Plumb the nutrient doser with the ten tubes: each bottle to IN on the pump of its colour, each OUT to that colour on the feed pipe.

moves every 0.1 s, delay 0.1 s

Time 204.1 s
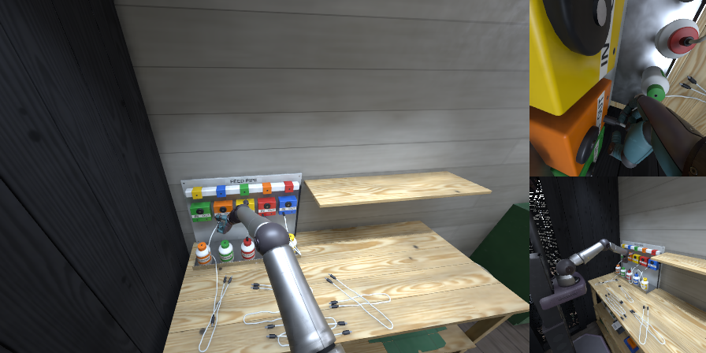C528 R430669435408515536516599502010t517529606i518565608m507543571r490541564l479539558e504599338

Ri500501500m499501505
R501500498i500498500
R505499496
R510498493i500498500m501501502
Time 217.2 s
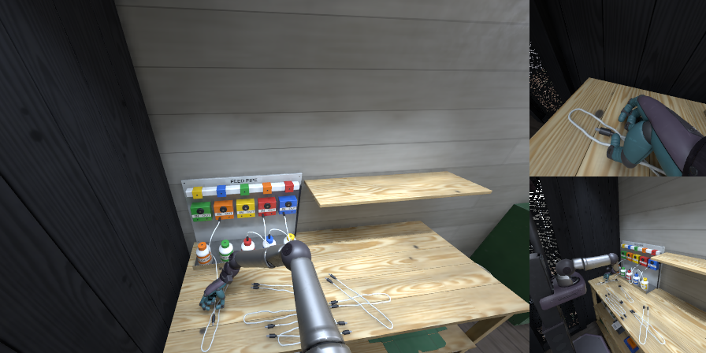C528 R441723350505585448400500490013t517528606i517567608m506543574r490541566l479539559e525626346

R503519486
R502512493
R501507497
hold
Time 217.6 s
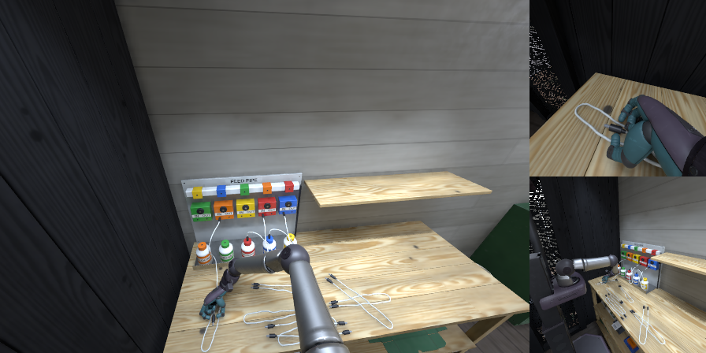C528 R442730345507585447401500487013t517528606i517567608m506543574r490541566l479539559e524631346

hold
Rt500504500i501495500
hold
Ri501495500
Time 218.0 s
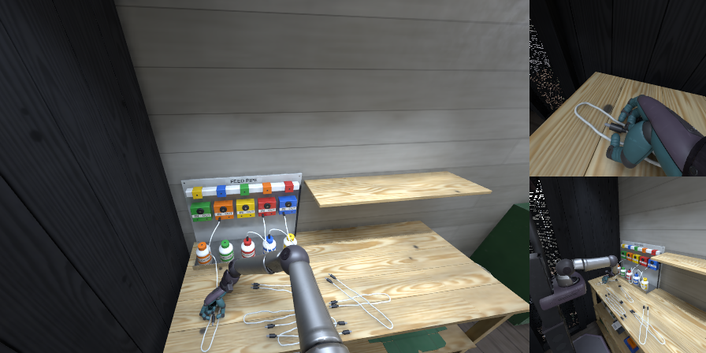C528 R442730345507585448401500487012t518528606i517566608m506543574r490541566l479539559e524631346

Ri500495500
Rt499503500i500495500
Ri500495500
Rt499503501i501495500
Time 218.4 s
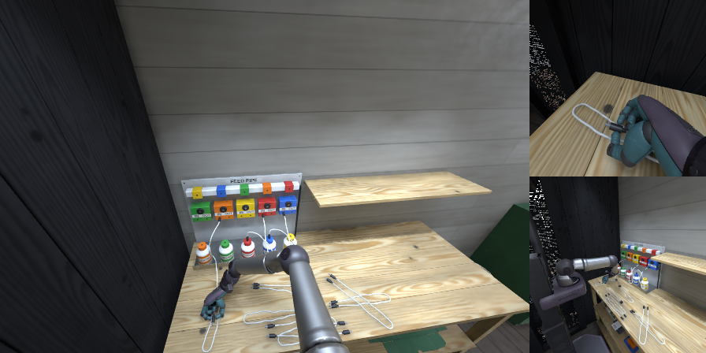C528 R442730345507585448401500487006t518531606i518561608m506543574r490541566l479539559e524631346

Rt499504501i501495500
Rt499504500i501494499
Rt499499500i500494499
Rt500504498i501495497
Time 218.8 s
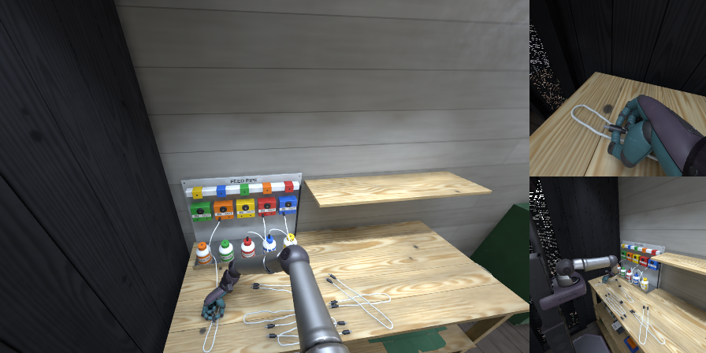C528 R441730345507585448401500487003t518532607i519557609m506543574r490541566l479539559e523631346

Rt501514493i503487491m500500498r500500497l500501498
Rt502522488i505481486m500500497l501500497
Rt502523486i505479484m500500497l501501497
R501500499m500500497r500500497l501501497
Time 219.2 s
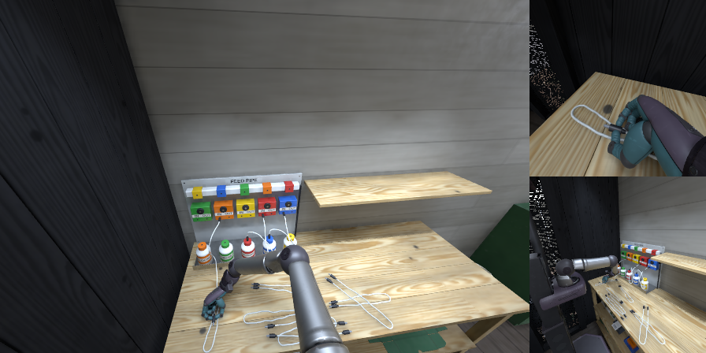C528 R441730345507585448401500487002t519533607i518556609m506544572r490541564l479539558e524631346

R501494499m500500497
R501486499i505478484m500500497r499500497l500500498
R501473499t502523485m500500497r499500497l500500498
R501464499t501520488i504481487m500500497l500500498
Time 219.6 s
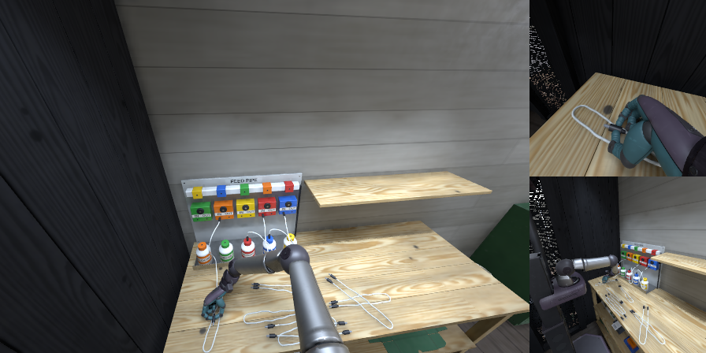C528 R442729345507585447401500487002t519533607i518556609m506544568r490541561l479540555e524630346

R501470499t500515491i503485490m500500497r500501497l500501498
Rt500512493i503488492m500500497r500501497l500501498
Rm500500497l500501498
Rm500501498r500501498
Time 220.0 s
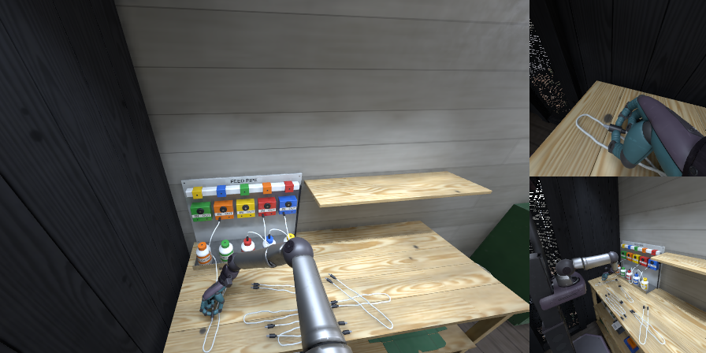C528 R441720345507585448401500487002t519533607i518556609m506544565r490541558l478541552e526623346

hold
hold
R513501502500497500500
R525504505500495500500
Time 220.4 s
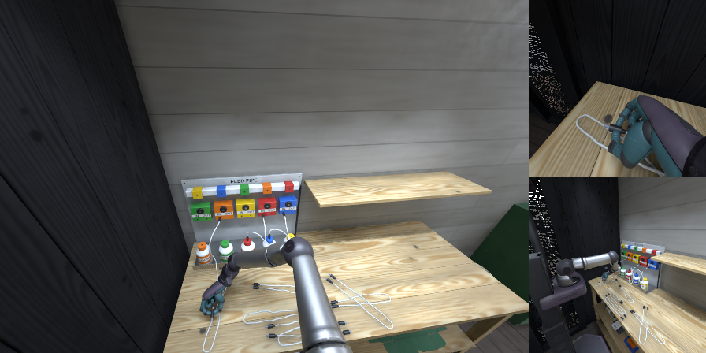C528 R442719345507585447401500487002t519533607i518556609m506545563r490542556l478541551e526622346

R534506508500493500500
R536506508500493500500
R536506508500492500500
R534507508500493500500
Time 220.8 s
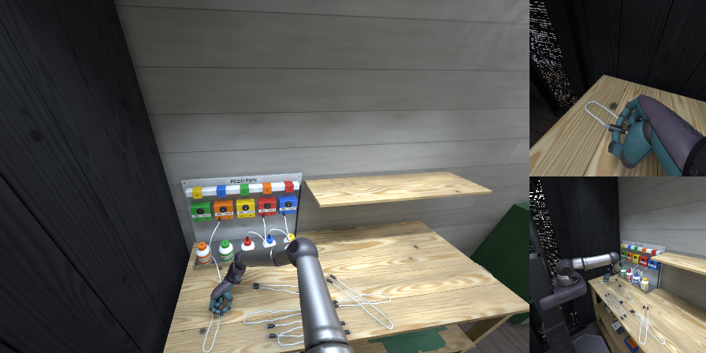C528 R452721348511585448402500480002t519533607i518556609m506545563r490542556l478541551e530623346

R525512506500495500500
R514517502500497500500
R506519500
R502517499t500509495i502491494r500501500
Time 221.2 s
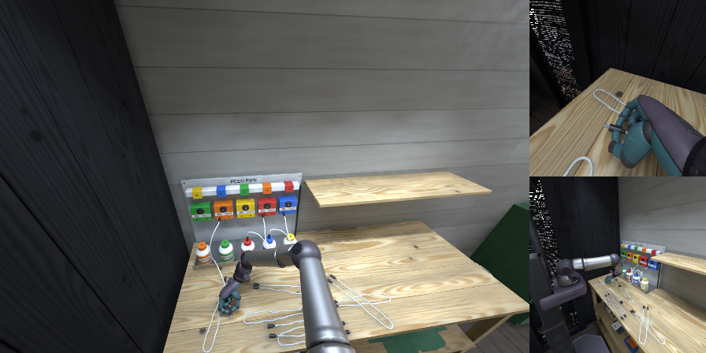C528 R460726350514585449403500474002t519533607i518556609m506545563r490542556l478541551e533626346

R501511499t500503498i501497498
Rt500499500i500501500r500499500
Rt500496500i499503500r500499500
Rt500494500i499505500
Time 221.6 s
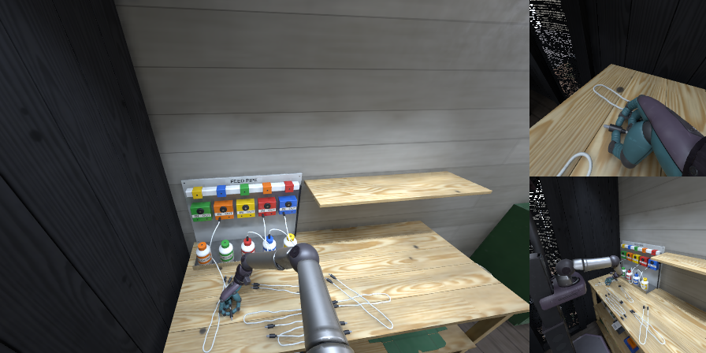C528 R460730350514585449404500474003t518533607i519557609m506545563r490542556l478541551e532630346

Rt499491501i498511499m500499505r500500503l500500503
Rt499497500i499508499m500498507r500499504l500499503
Rm500499509r500499507l501498506
Rt500502499i500501499m500500506l500499504
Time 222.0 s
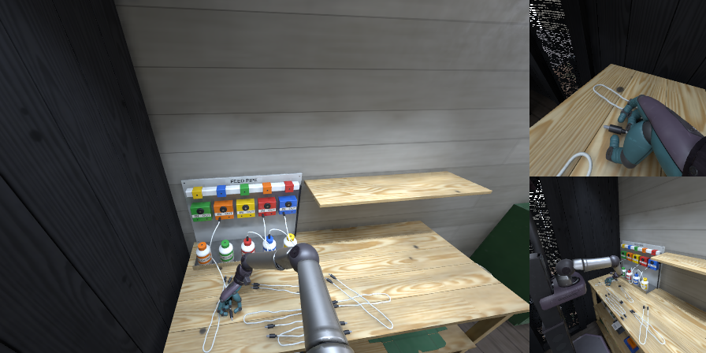C528 R460730350514585449404500474014t518525607i517567609m506543568r490541559l478541554e532630346

R501494499t500501499m500501504r500500504l500500503
R500488501l500500502
R497479511m500500502r500500502
R495474519r500500502
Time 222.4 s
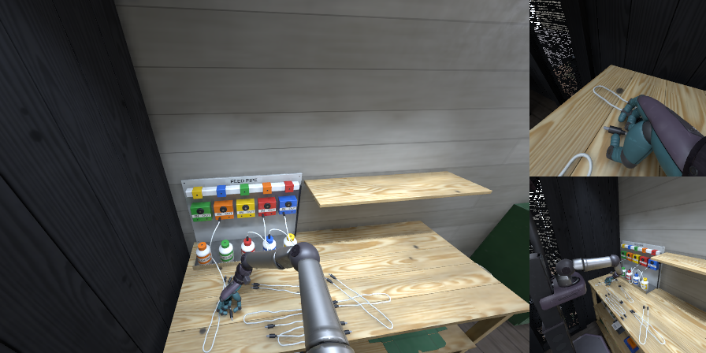C528 R460728350514585449404500474013t518527606i517567608m506544573r490541564l478540558e532629346

R495479518l500500501
R498488510
hold
Rl501500501
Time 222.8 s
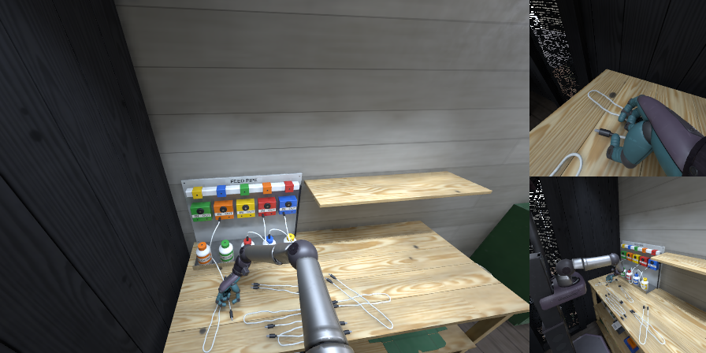C528 R458722355514585449404500474013t518527606i517567608m506543574r490541566l478539559e530626346

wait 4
R501500500
hold
hold
hold
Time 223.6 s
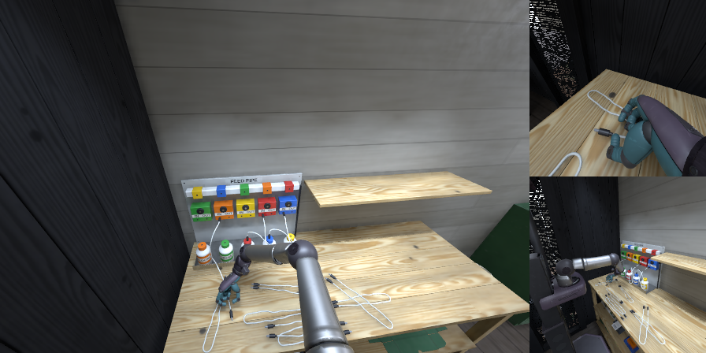C528 R458722356514585449404500474013t518527606i517567608m506543574r490541566l479539560e530626346

R502505493500498500500
R504511488500496500500
R506516484501495500500
R507517484501495500500
R506516487
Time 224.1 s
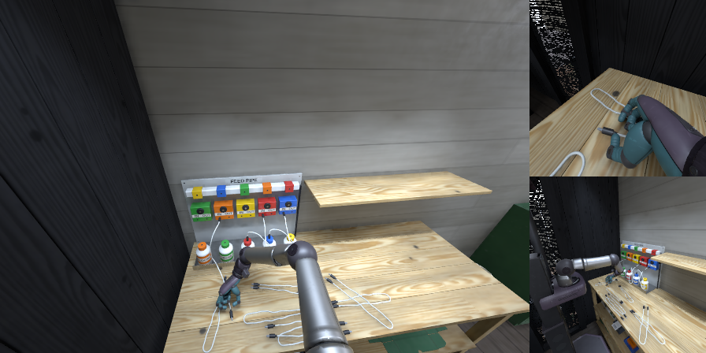C528 R459725353516585449404500470013t518527606i517567608m506543574r490541566l479539560e530627346

R504514491
R502510495500499501500
R501506497
R501503499
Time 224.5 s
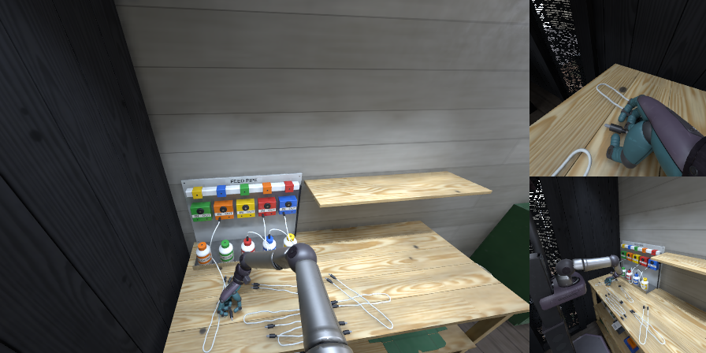C528 R461730350517585450405500468013t518527606i517567608m506543574r490541566l479539560e530630346

hold
hold
Rt500505500i501495500
hold
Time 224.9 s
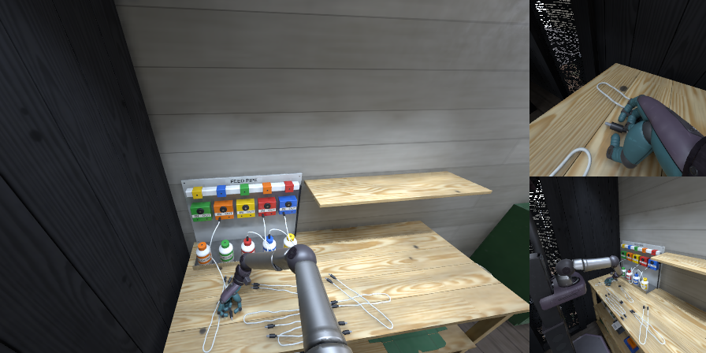C528 R461731349517585450406500467013t518527606i517567608m506543574r490541566l479539560e530631346

Ri501495500
Ri500495500
Rt500501500i500495500
Rt500501500i500495500
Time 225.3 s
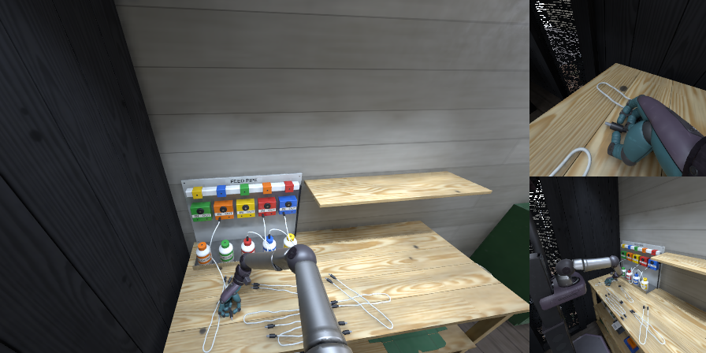C528 R461731349517585450405500467005t518532606i518561608m506543574r490541566l479539560e530631346

Rt500503500i501495500
Rt500503498i501496498
Rt501512494i502488493m500500497r500500498l500500498
Rt502520488i504481487r500500497
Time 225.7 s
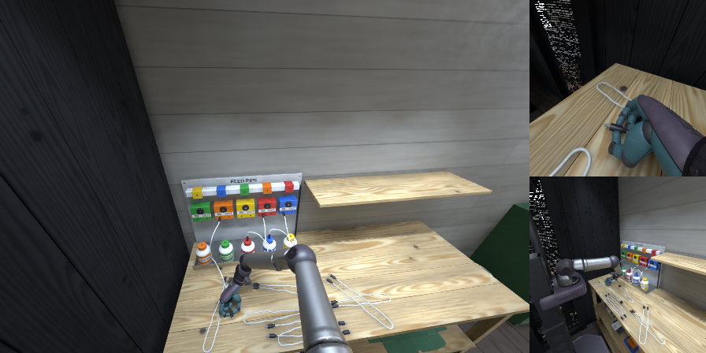C528 R460731350517585450405500467003t517533607i519558609m506543574r490541566l479539560e530631346

Rt503522487i505480486m500500497l500500497
R501498500m500500497r500500497
R500496501i505480486m500500497r500500497l501500498
R499491505m500500497l501501498
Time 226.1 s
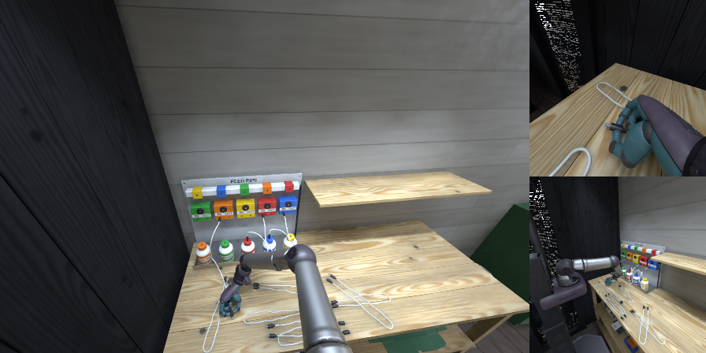C528 R461731350517585450405500467001t518534606i518557608m507543571r490540563l479539557e530631346

R497485508t502518490i504483489m500500497r500500497l501501498
R497474510t502514493i503486492m500500497l500500498
R497466509t501510495i502489494m500500497r500500497l500500498
R499472506m500500497l500500498
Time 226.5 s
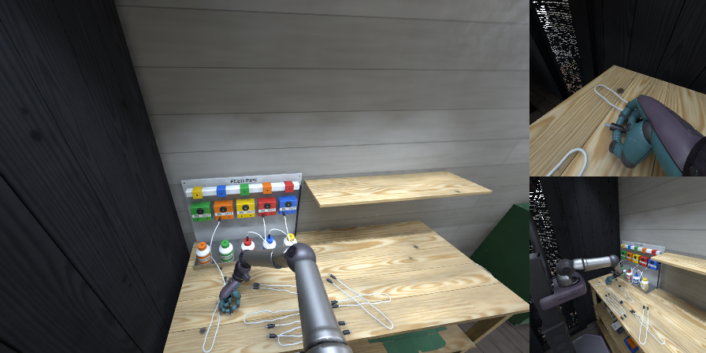C528 R460727352517585450405500467001t517534606i518557608m507543567r491540560l479540554e529629346

R500483503m500500497r499501497l500501498
hold
R501498499t501511494m500501499l500501499
Rt501512494i502488493m500502499r500502499l500501499
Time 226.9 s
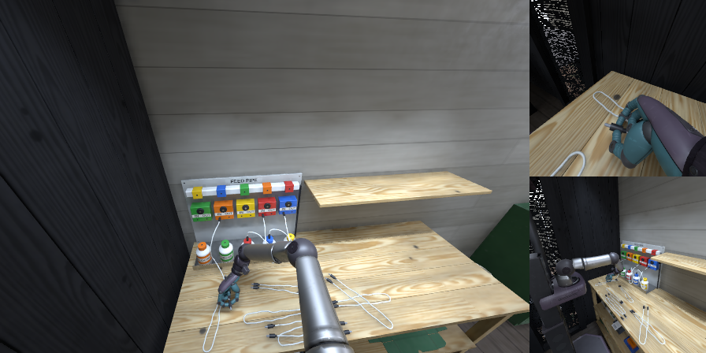C528 R459719354517585450405500467001t517534606i518557608m507543563r490541557l479541552e529624346

hold
R501492499500500502500t502518490i502483489
R501477499499500506500t504520487i497483488
R501469499499500512500t506521486i497483488e525493500
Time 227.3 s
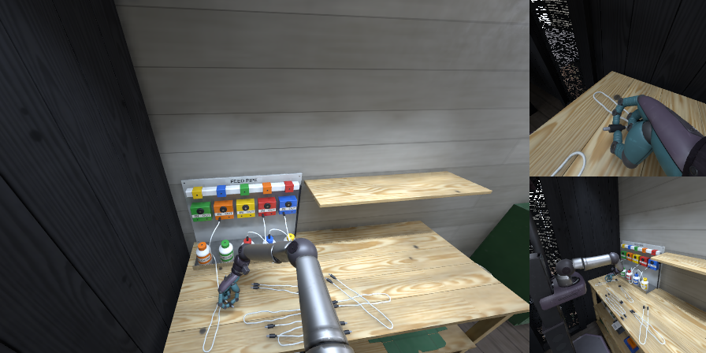C528 R459719354517585450405499467000t515534607i525555608m507545562r490543556l478542551e530624346

R502471500498500518500t507521487i502481487
R503477500498499522500
R503480501499499523500
R502480502500499524500t504524484i505478484
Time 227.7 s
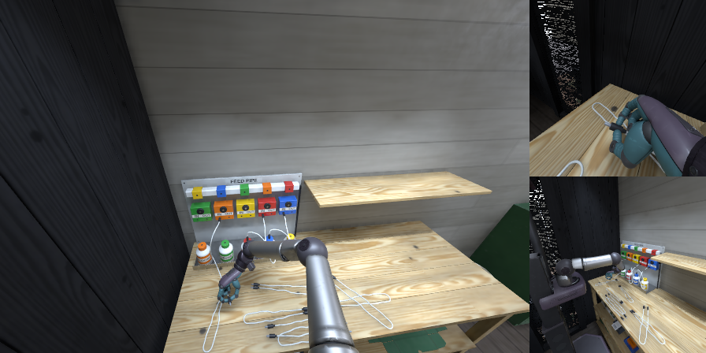C528 R459710354502586449407483467001t517535606i519556608m507545562r490543556l478542551e539623346

R501480502500499524500
R500480503500498524500t504526482i506477482
R499479504501497524500i506476481
R499478505502497524500t504527480i506475479
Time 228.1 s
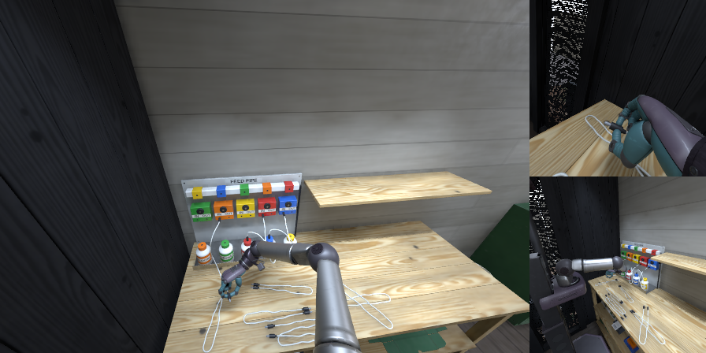C528 R458704355479583449416458466001t518535606i518556608m507545562r490543556l478542551e548629345

R498477505502497523500
R497476506503497523500t505528479i507474478
R495475507504496523500
R494474510506495523500t504528479
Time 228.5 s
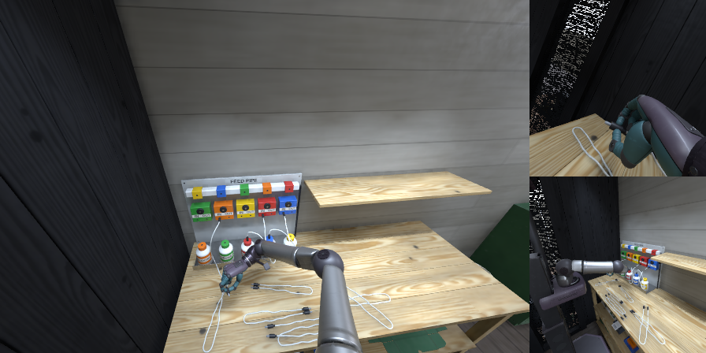C528 R456696357459576449432438462001t518535606i519556608m507545562r490543556l478542551e552635343

R492472511507495522500
R490470514509495521500
R487468516511495520500
R484466519513496519500
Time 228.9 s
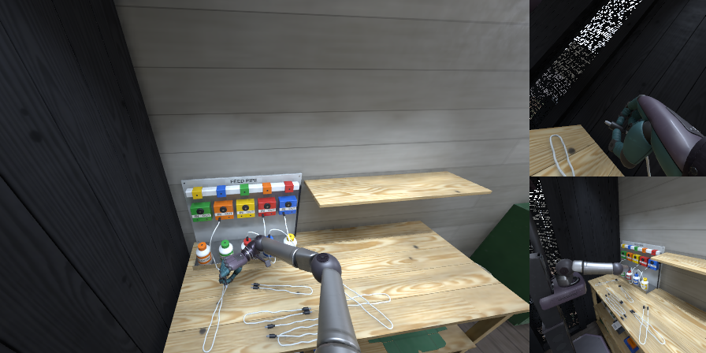C528 R453687361443567452452426453001t519535606i518556608m507545562r490543556l478542551e550639343

R481464522516497517500
R479463526518498514500
R476464529520501510500
R475466530522504506500
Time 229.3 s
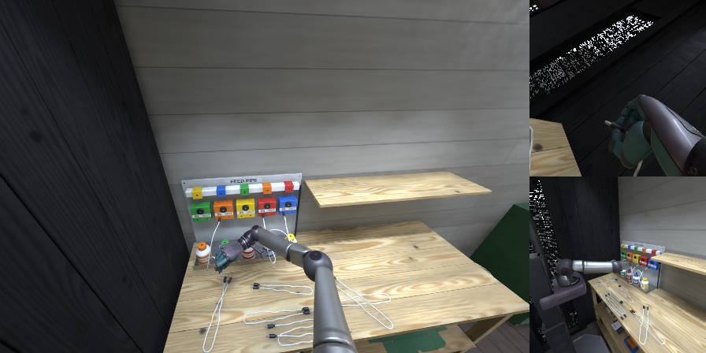C528 R446675369432562461469428438001t519535606i518556608m507545562r490543556l478542551e543637345

R474469530522507503500
R475473530522509500500
R476478529521512498500
R477482528519514497500t504529478i507472476
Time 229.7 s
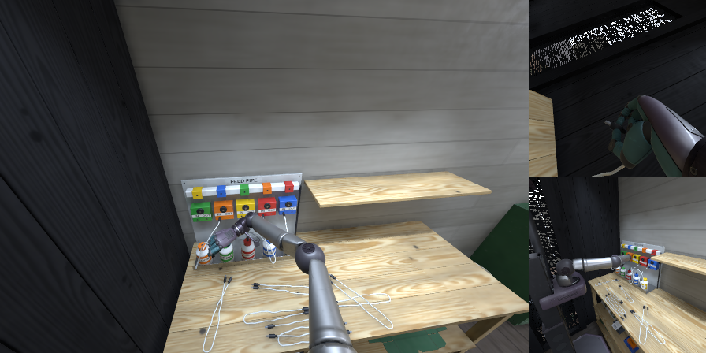C528 R437665380427566481468443424001t519535606i518556608m507545562r490543556l478542551e536628346

R478485526518515497500t504530476i508472474
R478489525517516497500t504531475i508471473
R479492524517517496500
R480496524516518496500t504530476
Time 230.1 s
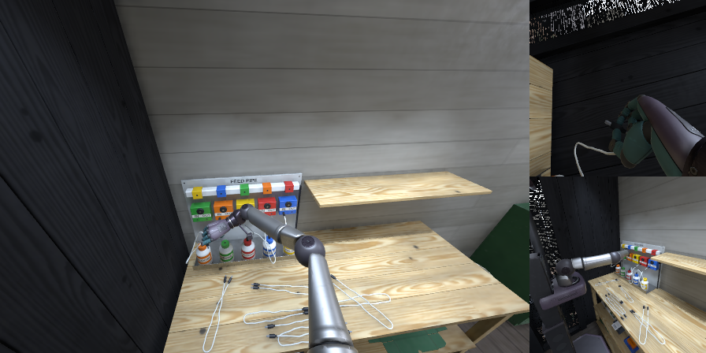C528 R428660392430570511451464420000t518536606i518558608m507545562r490543556l478542551e535618346

R480498523516519496500
R481502523515519497500
R482505522515519497500
R483508521514519498500
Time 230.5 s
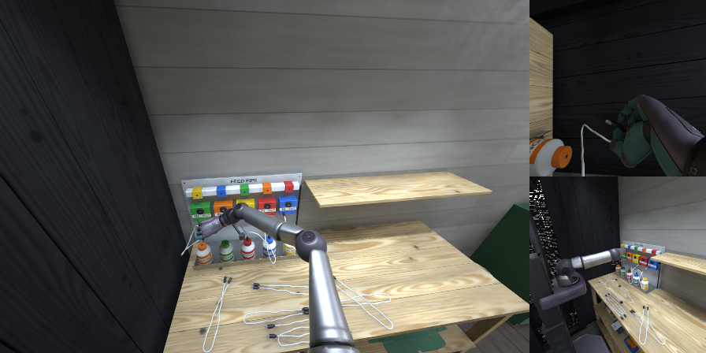C528 R422660400437570535436479426000t517537606i518558608m507545562r490543556l478542551e535614346

R484511519514520498500
R485514517513520498500
R486517516513521499500
R487522515513520499500
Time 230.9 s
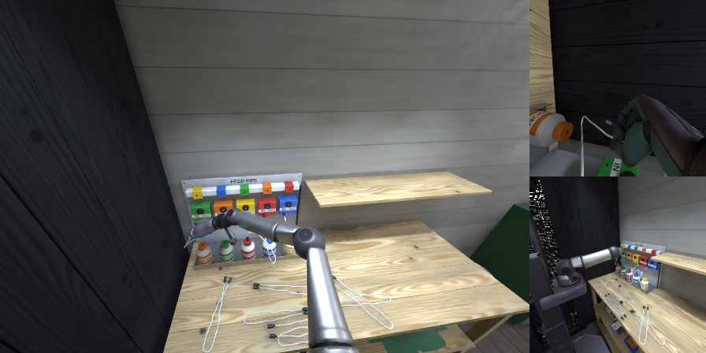C528 R417663408450564558420491440000t517537606i518558608m507545562r490543556l478542551e533610345

R488526514512519500500
R491534514510516500500
R492546515
R495545513
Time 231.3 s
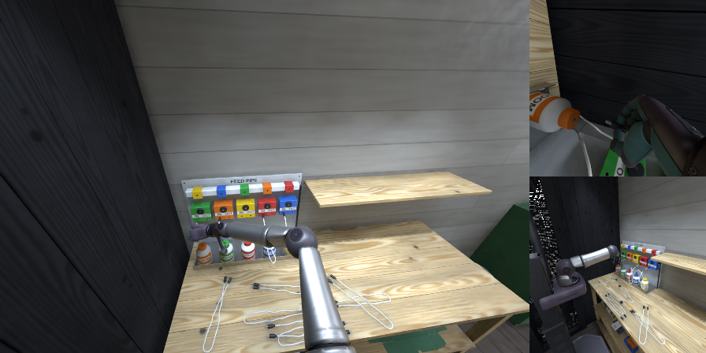C528 R413671414465555576409499458000t517537606i518558608m507545562r490543556l478542551e527610345

R498531508
R500513502
R501503499501500500500
hold
